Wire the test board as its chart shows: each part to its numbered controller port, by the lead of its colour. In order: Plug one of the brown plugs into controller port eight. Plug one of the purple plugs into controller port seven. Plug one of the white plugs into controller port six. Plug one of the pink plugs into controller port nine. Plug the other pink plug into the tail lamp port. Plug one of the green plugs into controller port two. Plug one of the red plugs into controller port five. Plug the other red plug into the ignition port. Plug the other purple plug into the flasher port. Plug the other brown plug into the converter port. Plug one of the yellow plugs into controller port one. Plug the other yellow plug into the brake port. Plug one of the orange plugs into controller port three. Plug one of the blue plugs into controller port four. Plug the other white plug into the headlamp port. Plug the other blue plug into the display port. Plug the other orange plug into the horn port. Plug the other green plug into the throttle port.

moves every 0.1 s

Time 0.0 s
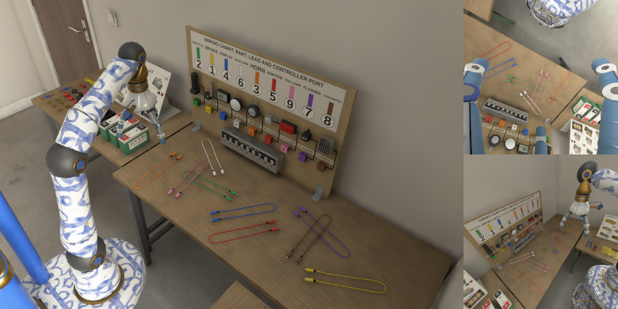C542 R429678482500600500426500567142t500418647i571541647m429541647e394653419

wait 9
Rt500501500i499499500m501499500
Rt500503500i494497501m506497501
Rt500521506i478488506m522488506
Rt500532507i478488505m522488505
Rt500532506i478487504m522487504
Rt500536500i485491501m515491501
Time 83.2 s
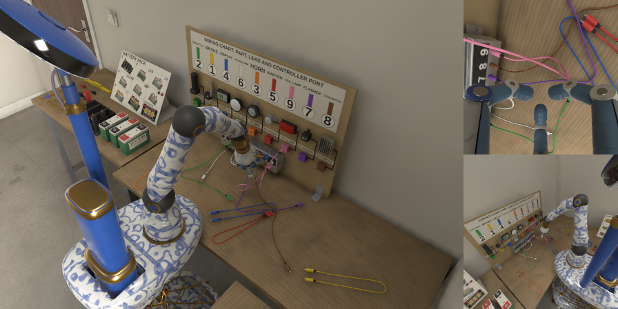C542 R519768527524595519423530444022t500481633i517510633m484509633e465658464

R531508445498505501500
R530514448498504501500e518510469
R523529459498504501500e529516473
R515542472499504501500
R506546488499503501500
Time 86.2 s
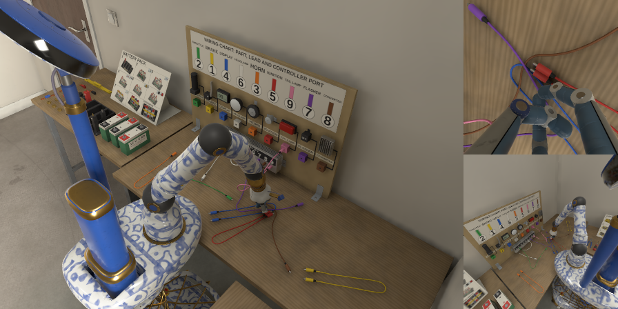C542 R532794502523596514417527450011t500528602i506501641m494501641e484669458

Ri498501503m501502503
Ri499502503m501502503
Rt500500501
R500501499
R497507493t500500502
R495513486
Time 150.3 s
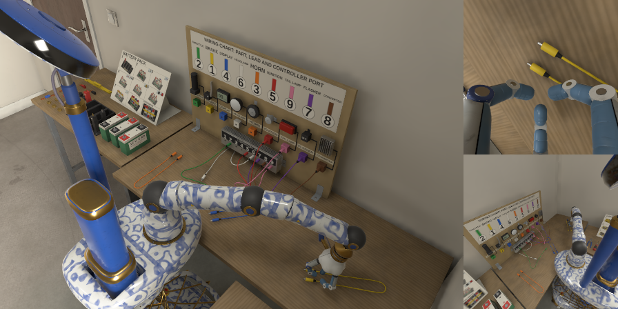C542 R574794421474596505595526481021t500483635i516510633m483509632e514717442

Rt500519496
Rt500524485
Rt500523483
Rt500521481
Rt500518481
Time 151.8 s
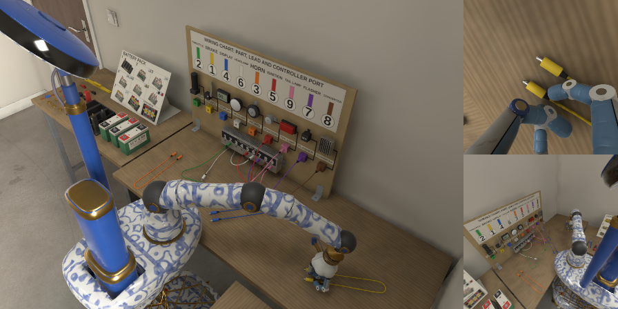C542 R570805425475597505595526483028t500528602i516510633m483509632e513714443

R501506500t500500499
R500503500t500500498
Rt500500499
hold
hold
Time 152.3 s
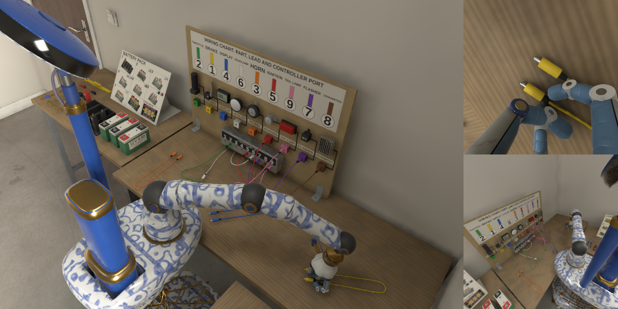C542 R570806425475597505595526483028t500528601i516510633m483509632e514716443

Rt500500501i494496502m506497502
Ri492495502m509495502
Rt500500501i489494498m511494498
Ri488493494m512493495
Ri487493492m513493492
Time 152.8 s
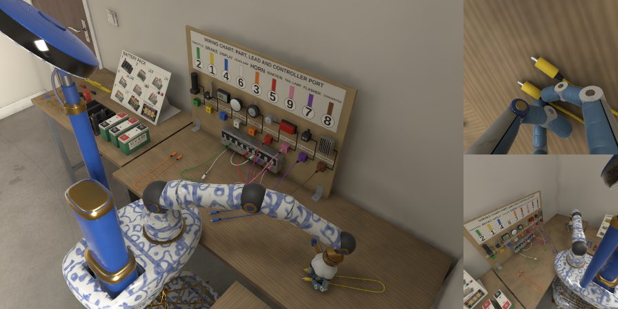C542 R570806425475597505595526483016t500528602i509504634m491504634e514715443

R500500500t500500499i486494490m514494491
Rt500500498i486496490
Rt500500499m513498492
Ri486499491m513499492
hold
Rt500500501
hold
R500498500500499500500
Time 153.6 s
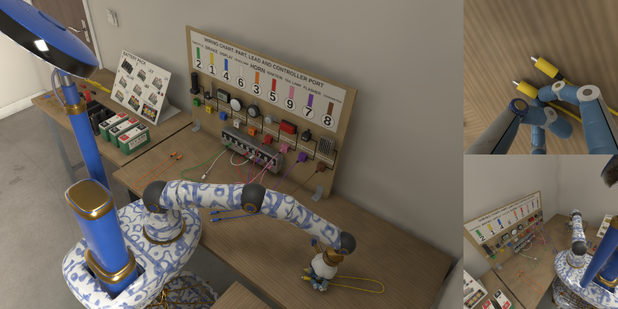C542 R570806425475597505595526483014t500528602i509500633m492500633e514716443

R499488500500496500500
R496476501500492500500
R488463505501486500500
R479456510502481501500
R470457515501477501500
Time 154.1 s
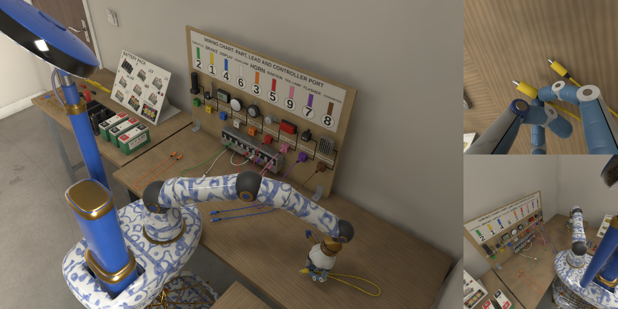C542 R567795426475597502597525498014t500528602i509500633m492500633e509701446

R463463519501476501500
R457469521502476501500
R454474522502476501500
R453480524502476502500
R453483525501477502500e462465509
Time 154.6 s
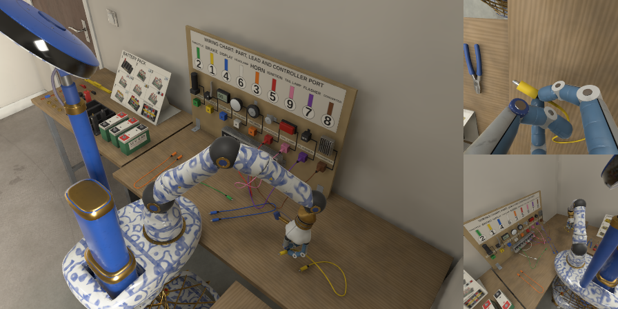C542 R544778437476597492587525543014t500528602i509500633m492500633e490674453

R452486526501477502500
R452487526501476502500
R453488529502476502500
R455488530501476503500
R456489532501475503500
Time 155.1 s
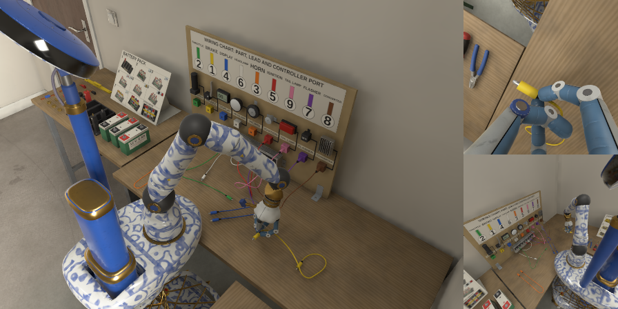C542 R520771452480597484560525576014t500528602i508500633m492500633e469660460

R457490534501475503500
R457491535501475503500
R458491536501474502500
R460491537501474502500
R461491538501474503500
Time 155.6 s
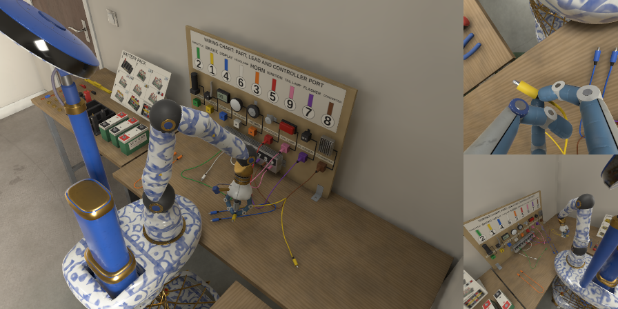C542 R501767468486596477524526594014t500528602i508500633m492500633e447653466

R461492540501473503500
R462493541501473503500
R463493542500473503500
R465494543500473503500
R465494545500472503500
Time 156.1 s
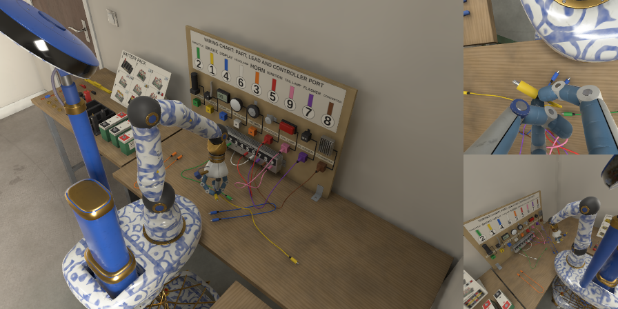C542 R480762492496596471471526592014t500528602i508500633m492500633e433652468

R466494546500472503500
R467495547500471503500
R469496549500470503500
R470497551500469503500
R473497552499468503500
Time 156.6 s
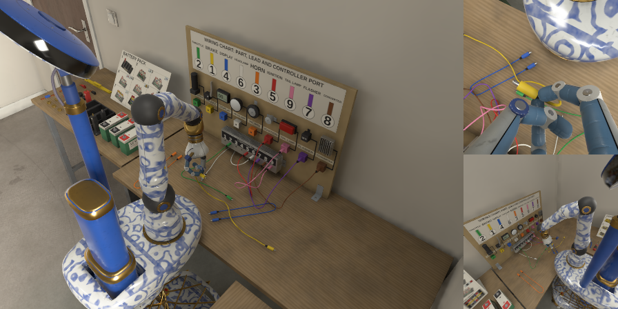C542 R464760517509595471427526563014t500528602i508500633m492500633e437653472

R476498554499466503500e537508529
R479500556499465502500e540512536
R483502558499465502500e537517541
R488503559499464502500
R496505559499463501500
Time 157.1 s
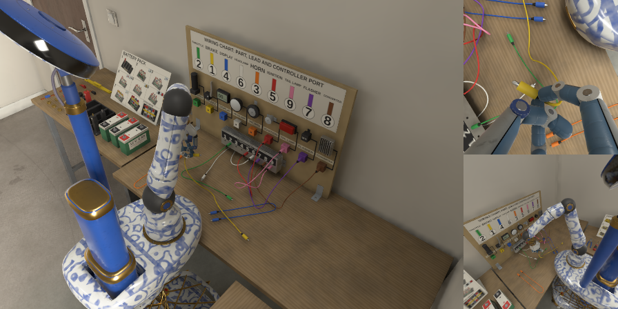C542 R456760543521595476404525514014t500528602i508500633m492500633e456660491

R502508559499463500500
R506511558499463500500
R509515557499463500500
R513521553500465499500
R516528548500467499500
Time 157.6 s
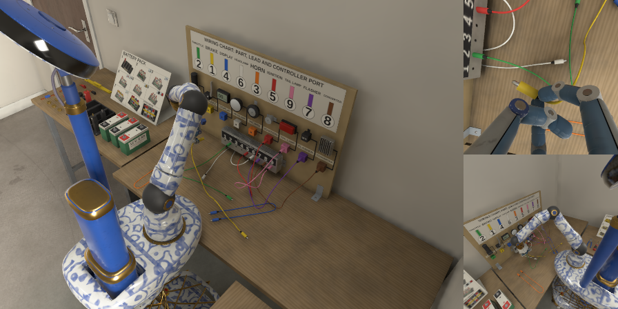C542 R459765573531594489416523451014t500528602i508500633m492500633e465674511

R520536537500473499500
R524542528501481499500
R528542524501487499500
R530539525501491499500
R529532523501495500500
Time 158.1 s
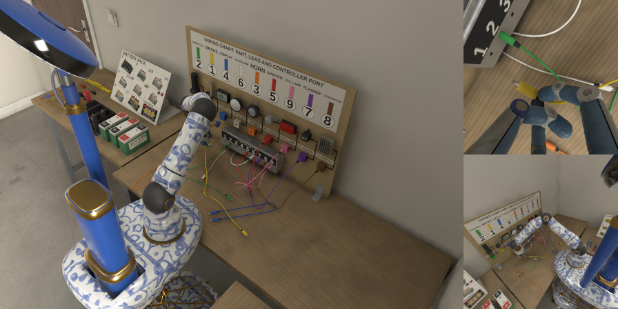C542 R474786591535594501441522423014t500528602i508500633m492500633e472690522

R525524520502497500500e512525511
R519516515
R512510511
R506505506
hold
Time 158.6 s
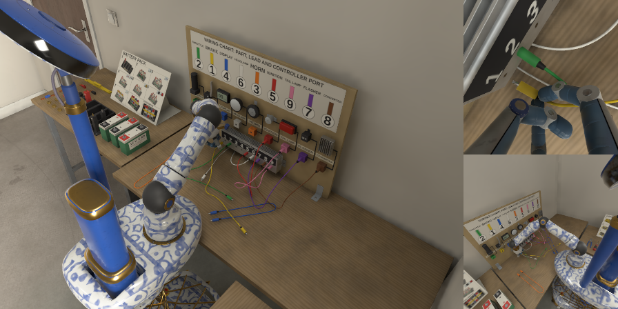C542 R482794598534594503443523421014t500528602i508500633m492500633e476698526

hold
hold
R502501504499502500500
R504503507498503501500
R504503508499503501500
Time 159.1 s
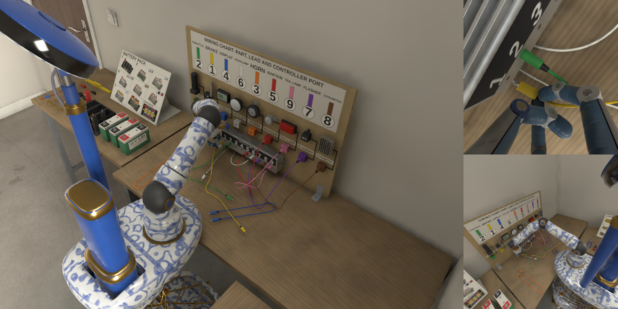C542 R483795600534594501441522422014t500528602i508500633m492500633e475700528

R504500506
R503499504
R504500504
hold
hold
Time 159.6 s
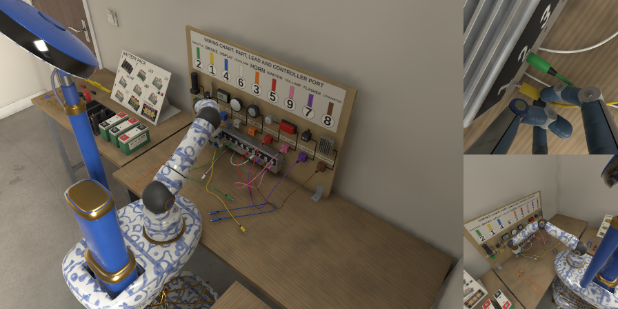C542 R484796601534594500440521423015t500528602i508503634m492503634e475702529

hold
hold
R501498500
R499497498500499499500
R497498495
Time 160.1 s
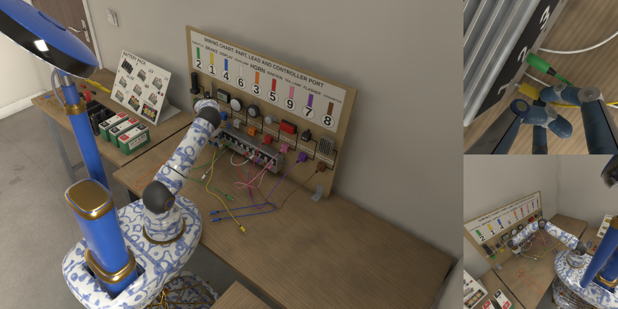C542 R484795601534594500440522423014t500528602i508502634m492502634e475701529

R494499493
R496500494
hold
hold
hold
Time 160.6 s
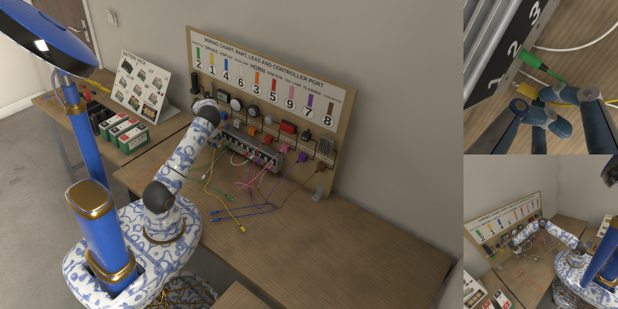C542 R483795599535594500441522423014t500528602i508501633m492501634e475700528

hold
hold
hold
hold
hold
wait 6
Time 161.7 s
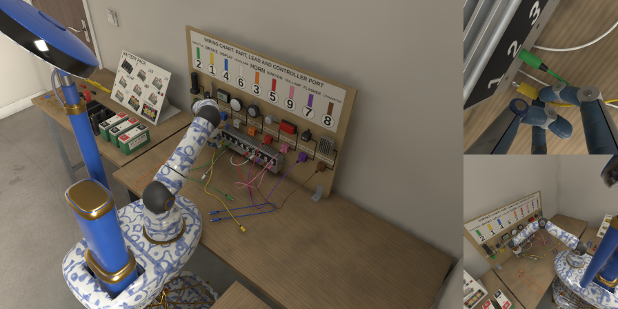C542 R483795599534594500441522423014t500528602i508501633m492501634e475700528

hold
hold
R501501502502500499500
R503502504503500499500
R504501505502500499500
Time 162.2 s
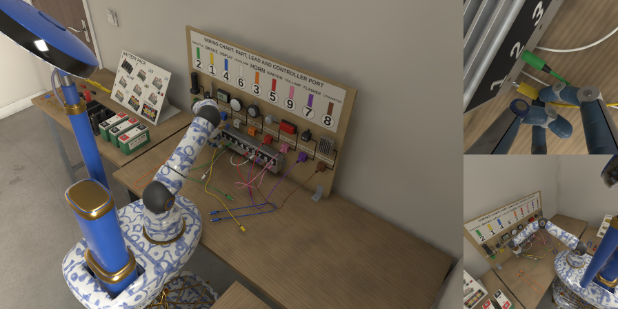C542 R483795600535594502441524423014t500528602i508501633m492501634e475700528

R505500505
R504500505
R503500504
hold
hold
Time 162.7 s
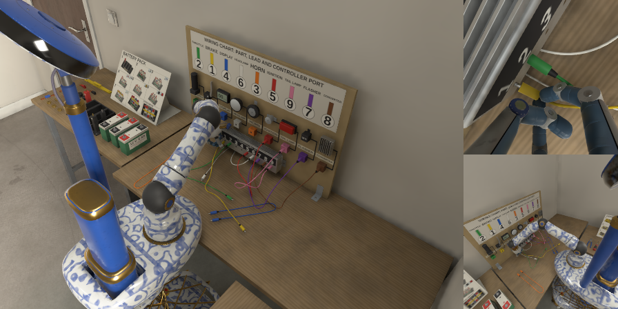C542 R485796602536593503441525423014t500528602i508503634m492502634e475701529

R501499502
hold
R501499502
R501494503
R502490504
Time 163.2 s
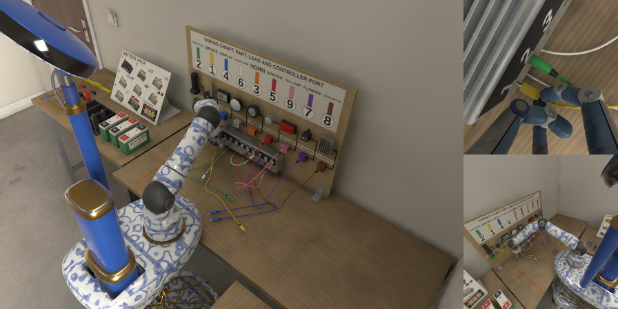C542 R485794602536593503441525423015t500528602i508504634m492503634e475701529

R502492503
R502496503
hold
hold
hold
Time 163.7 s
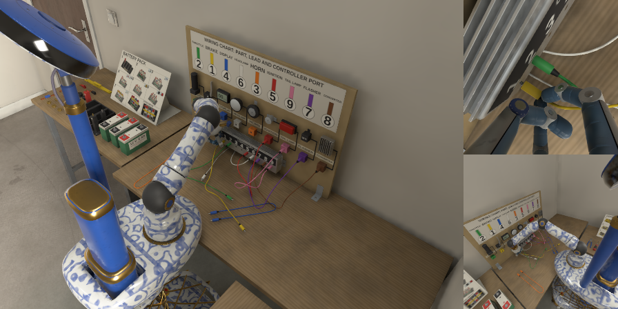C542 R485793602536593502441525423016t500528602i508505635m491504635e474700528

R502498502502499498500
R503496502505499497500
R505496505507498495500
R507497507507498494500
R507498508507497493500
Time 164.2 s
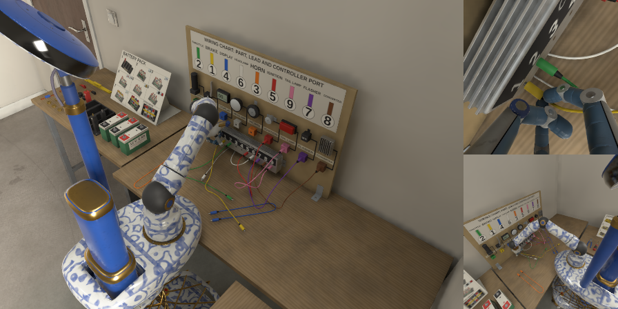C542 R486792604542590511445535424018t500528602i508508635m491507636e473697527

R508498509508497494500
R506498507506498496500
R506499506
hold
hold
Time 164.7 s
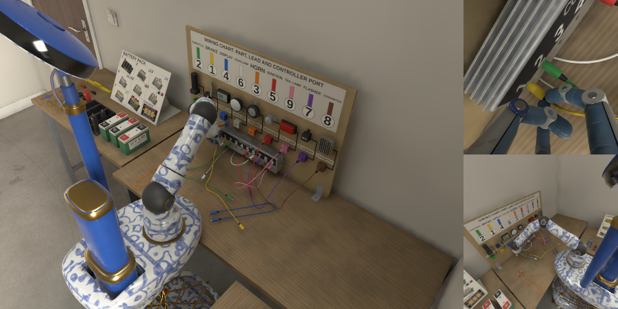C542 R487792605546587517449542425021t500528602i509510636m491510636e472695526

R501497501t500476524i498495496m502495496e502499498
R496494495500501499500t500459530i503497496m497497495e501495496
R487487486501504500500t500457525i508499495m492499494
R479479478502507500500t500469512i509501496m491501495
R473468470502514501500i505502500m495503500
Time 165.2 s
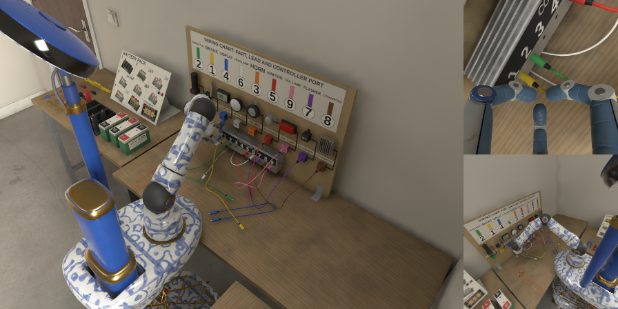C542 R480785598547587516444544430019t500483632i516508631m484508630e470689523

R474459464502520501500t500495501m498502502
R486462452502525501500i500501502
R503473442503528501500i499501501
R517486436503530501500
R523495434503532500500
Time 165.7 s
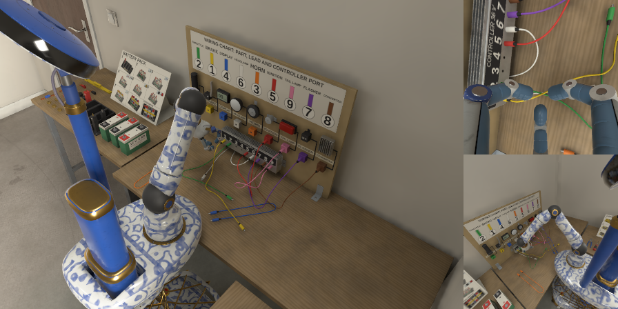C542 R479771570550587500418547466023t500480632i517510633m483509632e463671508

R526501433503534499500e500482470
R528504434503534499500
R529507435503534498500
R529508435503535497500
R529509435503534497500
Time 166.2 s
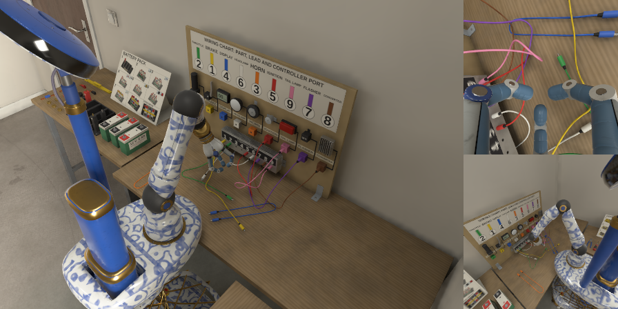C542 R491773539547586479415550516023t500480632i516510633m483509632e462663494

R529509435503534497500
R528510436502532496500
R528513438501530496500
R527519440501528496500
R523525447500526497500
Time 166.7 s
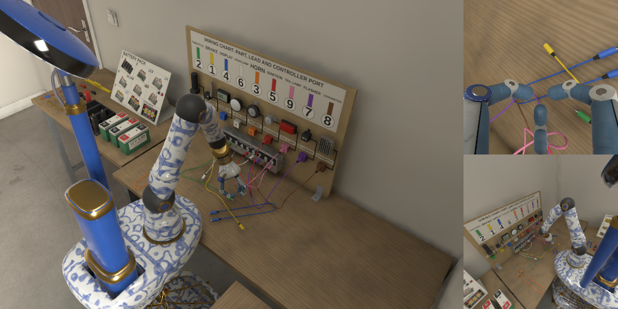C542 R506782502534584458444554563023t500480632i516510633m483509632e465662486

R514533466500520497500e532518508
R505538487500514498500
R500533498500508499500
R499521500500503499500
R499510500
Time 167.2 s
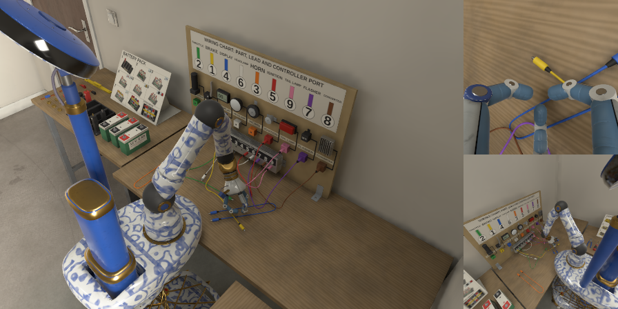C542 R508796497527584453457555572023t500480632i516510633m483509632e479671492

hold
hold
hold
Rt500511506
Rt500515502
Rt500521492
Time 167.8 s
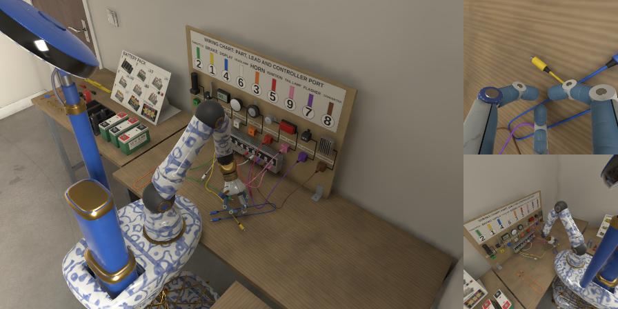C542 R508797496528584453457555572015t500492636i516510633m483509632e479671493

Rt500524485
Rt500522483
Rt500520481
Rt500517480
Rt500512485
